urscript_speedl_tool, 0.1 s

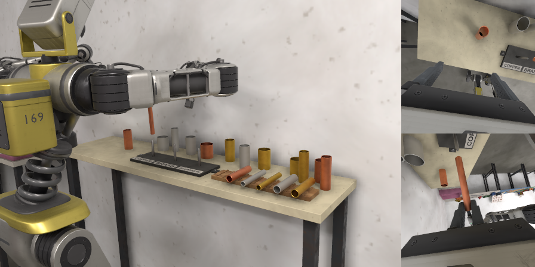R -188 183 1315, -81 52 26, -30 2 -95, 15. L -411 201 1410, 10 99 13, 78 0 -62, 110. Base. Camera 393, -1 22 97, 100 4 0

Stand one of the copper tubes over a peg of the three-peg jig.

speedl(in_tool([0.026, 0.007, 0.019, 0.04, -0.01, 0.02]), a=5) # right
rq_move(255) # right
speedl(in_tool([0.000, 0.000, 0.000, 0.00, 0.00, 0.00]), a=5) # left
rq_move(0) # left
set_base([0.000, 0.000, 0.00])
